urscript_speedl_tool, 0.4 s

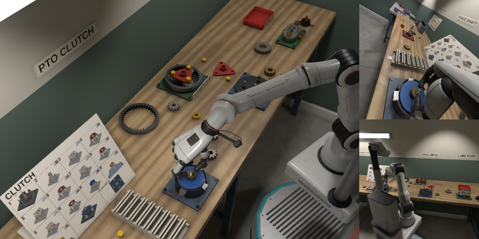R 35 1195 841, -3 100 -1, -88 -3 -46, 14, tips 24 41 155, 25 88 157, 9 64 89, -15 61 79, -31 60 72. Base. Camera 1275, 0 73 68, 100 0 0

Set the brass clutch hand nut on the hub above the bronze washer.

speedl(in_tool([-0.118, -0.076, -0.062, -0.01, 0.02, -0.08]), a=5)
rq_move(201)
set_thumb([-0.002, -0.021, 0.002])
set_index([-0.005, 0.027, -0.002])
set_middle([0.000, -0.005, 0.036])
set_ring([-0.001, -0.004, 0.023])
set_little([0.001, -0.007, 0.018])
set_base([0.000, 0.000, 0.000])
